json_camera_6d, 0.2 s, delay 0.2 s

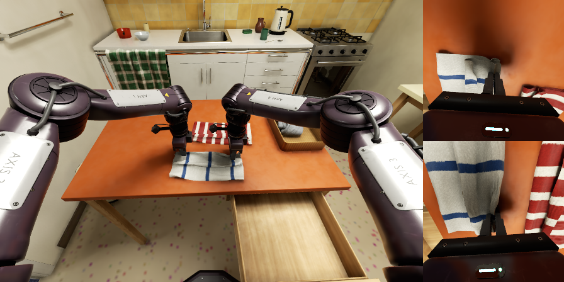R 92 63 711, 0 73 68, 0 -68 73, 8. L -122 50 722, 0 69 72, 0 -72 69, 2. Base. Head 0 46. Camera 1411, 0 -69 -72
{"right": {"position": [0.092, 0.063, 0.711], "rotation": [-1.000, -0.003, 0.000, 0.002, -0.685, 0.729], "gripper": 0.008}, "left": {"position": [-0.122, 0.050, 0.722], "rotation": [-1.000, 0.005, 0.001, -0.003, -0.722, 0.692], "gripper": 0.002}, "base": [0.000, 0.000, 0.000], "head": [0.000, 0.800]}

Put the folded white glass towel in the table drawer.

{"right": {"position": [0.094, 0.063, 0.710], "rotation": [-1.000, 0.003, 0.006, 0.002, -0.690, 0.724], "gripper": 0.005}, "left": {"position": [-0.123, 0.051, 0.721], "rotation": [-1.000, 0.003, -0.002, -0.004, -0.718, 0.696], "gripper": 0.000}, "base": [0.000, 0.000, 0.000], "head": [0.000, 0.800]}
